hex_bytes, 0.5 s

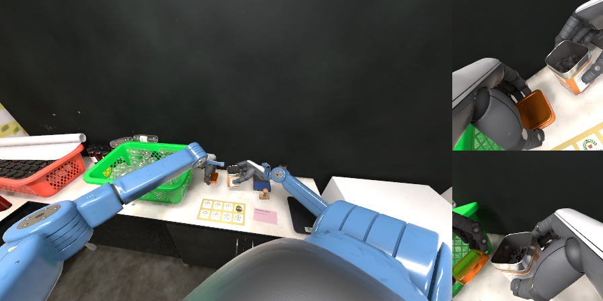R 50 680 662, -86 50 -9, -10 1 99, 67, tips 22 21 177, 29 110 178, 5 110 178, -18 109 173, -39 106 155. L -91 642 622, -1 100 -2, -15 -2 -99, 75, tips 21 -20 176, 30 -117 178, 6 -117 178, -17 -109 172, -40 -113 155. Camera 789, 0 59 81, 100 0 0

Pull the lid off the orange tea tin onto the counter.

7C18387B581F8077FB9D88008008008008008008008008008008008008008008008176A3C538008008018DE8008008008008008008008008007F9813801800800800
